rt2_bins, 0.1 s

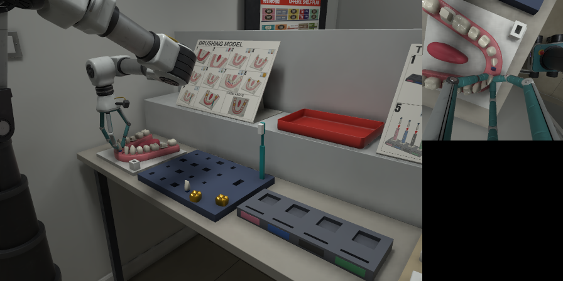R 452 -14 41, 6 -4 -100, -84 54 -7, 7, tips 0 -17 201, 5 4 197, -6 4 198. Base. Camera -445 -721 466, 88 32 -36, 33 -94 -3

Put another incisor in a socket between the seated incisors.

0 128 128 127 128 128 128 255 128 128 128 128 128 128 128 128 128 128 128 128
